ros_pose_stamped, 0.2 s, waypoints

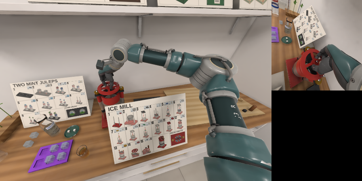R 578 22 288, 1 1 -100, 70 71 2, 11, tips 15 28 124, 16 65 126, 6 45 63, -10 43 56, -22 41 51. Base. Head -14 37. Camera 139 -24 573, 77 -20 -61, -25 -97 0
pose: {position: {x: 0.5777, y: 0.0219, z: 0.2884}, orientation: {x: 0.381, y: 0.925, z: 0.007, w: 0.004}}
gripper: {position: 0.0115}
thumb: {thumb_x: 0.0150, thumb_y: 0.0282, thumb_z: 0.1245}
index: {index_x: 0.0157, index_y: 0.0646, index_z: 0.1255}
middle: {middle_x: 0.0064, middle_y: 0.0447, middle_z: 0.0628}
ring: {ring_x: -0.0102, ring_y: 0.0432, ring_z: 0.0560}
little: {little_x: -0.0220, little_y: 0.0414, little_z: 0.0509}
base: {forward: 0.0000, left: 0.0000, turn_left: 0.000}
head: {pan: -0.250, tilt: 0.650}

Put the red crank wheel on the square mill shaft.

pose: {position: {x: 0.5771, y: 0.0212, z: 0.2880}, orientation: {x: 0.380, y: 0.925, z: 0.007, w: 0.005}}
gripper: {position: 0.0000}
thumb: {thumb_x: 0.0165, thumb_y: 0.0387, thumb_z: 0.1220}
index: {index_x: 0.0172, index_y: 0.0536, index_z: 0.1225}
middle: {middle_x: 0.0064, middle_y: 0.0442, middle_z: 0.0635}
ring: {ring_x: -0.0107, ring_y: 0.0427, ring_z: 0.0555}
little: {little_x: -0.0212, little_y: 0.0406, little_z: 0.0517}
